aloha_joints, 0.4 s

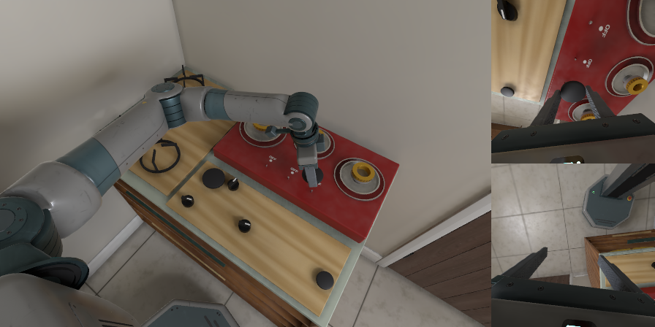R joints 91 75 -67 141 -71 105 -111, 361 -357 296, -1 0 -100, 0 100 0, 128. L joints 71 35 -69 97 72 -84 13, 683 136 145, 21 -21 -95, 70 71 -1, 63. Torso joints 712. Base. Camera 256 -64 827, 36 43 -83, 77 -64 0
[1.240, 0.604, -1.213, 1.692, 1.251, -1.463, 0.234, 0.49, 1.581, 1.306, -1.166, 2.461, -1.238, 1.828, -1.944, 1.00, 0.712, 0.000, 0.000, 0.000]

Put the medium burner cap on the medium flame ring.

[1.342, 0.364, -1.236, 1.274, 1.264, -1.430, 0.072, 0.39, 1.582, 1.308, -1.165, 2.461, -1.236, 1.828, -1.945, 1.00, 0.712, 0.000, 0.000, 0.000]
